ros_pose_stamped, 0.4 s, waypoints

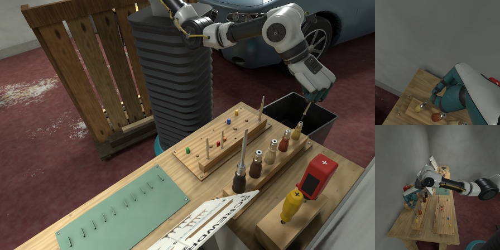R 672 -338 207, 7 20 -98, 94 -34 0, 0, tips 15 38 124, 17 52 126, 6 45 64, -10 42 58, -22 41 52. Base. Camera 654 -923 598, -43 60 -68, 85 51 -9
pose: {position: {x: 0.6720, y: -0.3376, z: 0.2072}, orientation: {x: -0.813, y: -0.572, z: -0.085, w: 0.061}}
gripper: {position: 0.0000}
thumb: {thumb_x: 0.0149, thumb_y: 0.0384, thumb_z: 0.1237}
index: {index_x: 0.0168, index_y: 0.0518, index_z: 0.1257}
middle: {middle_x: 0.0060, middle_y: 0.0449, middle_z: 0.0641}
ring: {ring_x: -0.0103, ring_y: 0.0416, ring_z: 0.0575}
little: {little_x: -0.0217, little_y: 0.0410, little_z: 0.0520}
base: {forward: 0.0000, left: 0.0000, turn_left: 0.000}

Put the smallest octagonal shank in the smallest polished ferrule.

pose: {position: {x: 0.6726, y: -0.3382, z: 0.1979}, orientation: {x: -0.813, y: -0.572, z: -0.085, w: 0.061}}
thumb: {thumb_x: 0.0159, thumb_y: 0.0446, thumb_z: 0.1217}
index: {index_x: 0.0177, index_y: 0.0446, index_z: 0.1227}
middle: {middle_x: 0.0060, middle_y: 0.0450, middle_z: 0.0640}
ring: {ring_x: -0.0105, ring_y: 0.0418, ring_z: 0.0574}
little: {little_x: -0.0211, little_y: 0.0402, little_z: 0.0525}
base: {forward: 0.0000, left: 0.0001, turn_left: 0.000}
